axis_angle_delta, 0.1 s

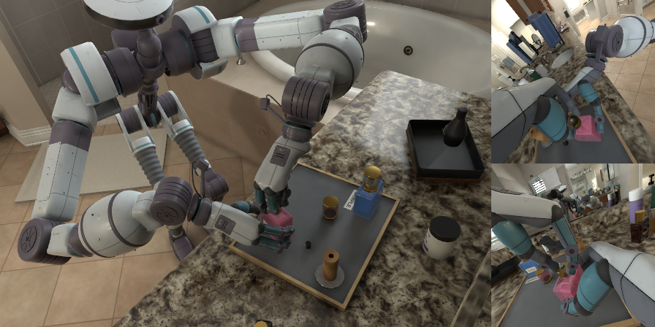R 781 24 59, -5 79 -60, 100 7 0, 67, tips 22 14 153, 30 100 155, 6 101 155. L 780 29 120, 1 -2 -100, -47 88 -2, 4, tips 9 -39 152, 35 -73 154, 9 -55 88. Camera 1270 -264 809, -65 31 -69, 52 85 -10

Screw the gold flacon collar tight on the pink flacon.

right position: 0.0 0.0 0.0; gripper: 5.2; thumb: 0.1 1.8 -0.2; index: 0.0 -1.2 -0.1; middle: 0.0 -0.7 -0.1
left position: 0.1 0.0 0.0; gripper: 0.0; thumb: 0.5 -1.9 -0.2; index: -0.2 1.8 -0.5; middle: 0.0 0.0 -0.1
